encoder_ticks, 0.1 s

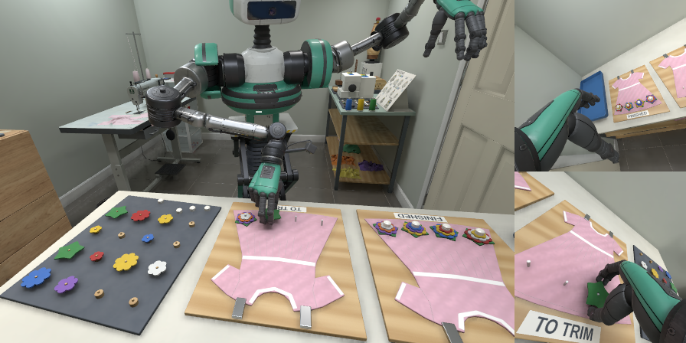R joints 85 27 -99 103 -141 90 -70, 505 -52 835, 2 0 -100, 89 -45 1, 51, tips 15 13 124, 24 79 125, 6 79 126, -10 42 56, -22 42 51. L joints 17 110 19 103 106 -77 20, 446 396 1220, 0 0 -100, -100 0 0, 96, tips 15 12 123, 21 -106 124, 4 -106 125, -13 -107 122, -28 -104 102. Torso joints 248. Base. Camera 1083 -152 1264, -89 10 -45, 13 99 -3
3011,2351,917,3219,447,3069,1249,51,15,13,124,24,79,125,6,79,126,-10,42,56,-22,42,51,2241,3299,2268,3224,3249,1168,2270,96,15,12,123,21,-106,124,4,-106,125,-13,-107,122,-28,-104,102,248,0,0,2048

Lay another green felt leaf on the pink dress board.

3009,2350,916,3217,446,3067,1250,36,15,25,123,24,73,124,6,72,124,-10,42,56,-21,41,51,2241,3299,2268,3224,3249,1168,2270,96,15,12,123,21,-106,124,4,-106,125,-13,-107,122,-28,-104,102,248,0,0,2048
